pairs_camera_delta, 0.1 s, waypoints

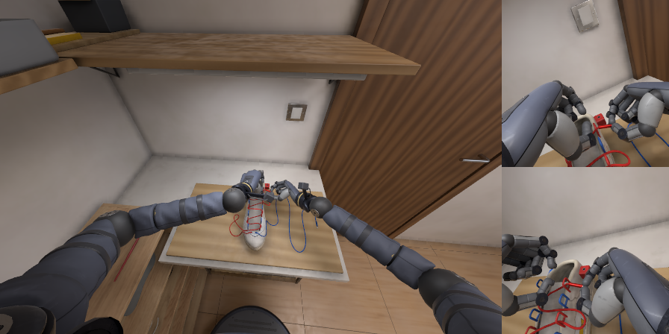R 81 109 721, -86 26 44, 17 -66 73, 0, tips 17 36 106, 19 51 108, 7 44 66, -10 42 59, -21 40 53. L 49 77 695, 38 38 84, -12 92 -37, 5, tips 18 -33 107, 18 -61 108, 6 -43 72, -10 -40 66, -21 -39 60. Base. Camera 1560, 0 -71 -70

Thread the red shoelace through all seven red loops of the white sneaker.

R: position x=+21 y=-2 z=-11 rotation rx=-0.1 ry=-0.1 rz=+0.0 thumb thumb_x=+1 thumb_y=+3 thumb_z=-2 index index_x=+1 index_y=-3 index_z=-2 middle middle_x=+0 middle_y=+0 middle_z=+0 ring ring_x=+0 ring_y=+0 ring_z=-1 little little_x=+0 little_y=+1 little_z=-1 | L: position x=+23 y=-10 z=-17 rotation rx=-5.8 ry=+8.1 rz=-4.6 grip=+1 thumb thumb_x=+0 thumb_y=+1 thumb_z=+0 index index_x=+0 index_y=+0 index_z=+0 middle middle_x=+0 middle_y=+0 middle_z=+1 ring ring_x=+0 ring_y=+0 ring_z=+0 little little_x=+0 little_y=+0 little_z=+0 | base forward=+0 left=+0 turn_left=-0.1
